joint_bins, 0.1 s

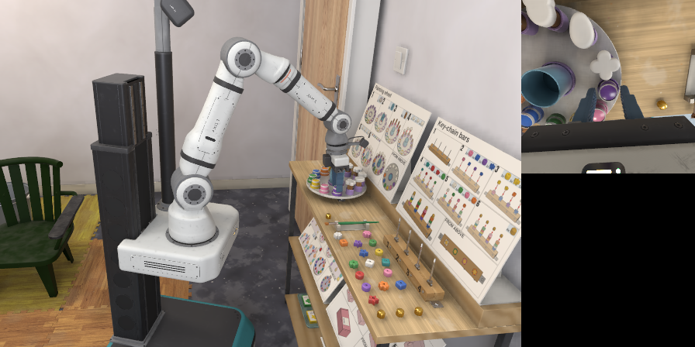R joints -27 15 112 -1 45 11, 511 236 64, 10 3 -99, 30 -95 0, 36. Torso joints 290. Base. Camera 473 -1038 655, -16 90 -41, 98 18 2

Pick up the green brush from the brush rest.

131 129 124 130 137 124 49 128 128 128 128
